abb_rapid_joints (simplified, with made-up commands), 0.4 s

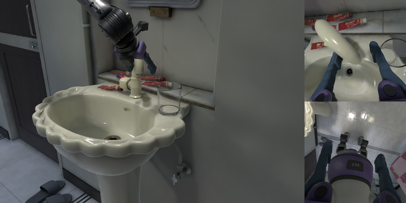R joints 118 3 -82 86 -62 100 -93, 372 56 1196, 0 0 -100, 0 -100 0, 100. L joints -64 130 21 69 83 -74 124, 482 680 940, -20 68 -71, 96 28 0, 66. Torso joints 242. Camera 1029 59 1164, -58 72 -39, 78 63 -1
T_ROB_R: MoveAbsJ [118.5,2.8,-82.4,85.5,-61.9,100.0,-92.7], v10, fine, tool0;
T_ROB_R: g_MoveTo 100.0;
T_ROB_L: MoveAbsJ [-63.9,130.4,21.3,69.4,83.2,-74.4,123.5], v10, fine, tool0;
T_ROB_L: g_MoveTo 66.0;
Set_torso [242.3];

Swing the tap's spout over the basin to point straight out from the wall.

T_ROB_R: MoveAbsJ [118.5,2.7,-82.4,85.4,-61.9,100.0,-92.8], v10, fine, tool0;
T_ROB_L: MoveAbsJ [-64.5,129.8,21.2,69.0,82.8,-73.3,123.2], v30, fine, tool0;
